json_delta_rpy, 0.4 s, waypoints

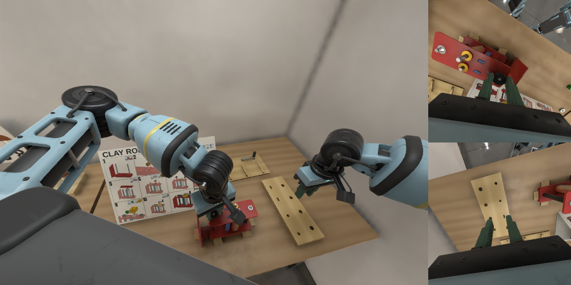R 464 -179 181, 1 1 -100, -51 86 1, 28. L 318 88 159, 0 0 -100, -70 71 0, 27. Base. Camera 136 26 616, 72 24 -65, 31 -95 0

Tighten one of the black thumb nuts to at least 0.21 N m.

{"right": {"position": {"x": -0.1, "y": 0.0, "z": 0.0}}, "left": {"rotation": {"roll": 0.0, "pitch": 0.0, "yaw": -1.1}, "grip": 0.38}}
